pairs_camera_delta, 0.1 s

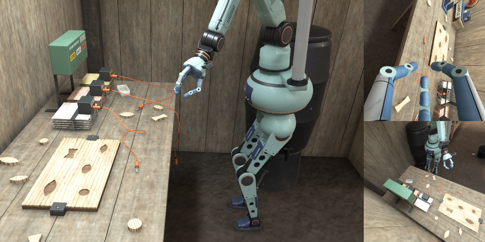R -4 -113 1293, -50 83 -25, -85 -52 -1, 31, tips 0 -24 147, 21 12 147, -19 11 147. Base. Camera 1529, 3 -88 -47

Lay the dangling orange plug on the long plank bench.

position x=+18 y=+22 z=+21 rotation rx=+7.7 ry=-4.1 rz=-3.4 grip=+2 thumb thumb_x=+0 thumb_y=-1 thumb_z=+0 index index_x=+0 index_y=+0 index_z=+0 middle middle_x=-1 middle_y=+1 middle_z=+0 | base forward=+0 left=+0 turn_left=+0.0
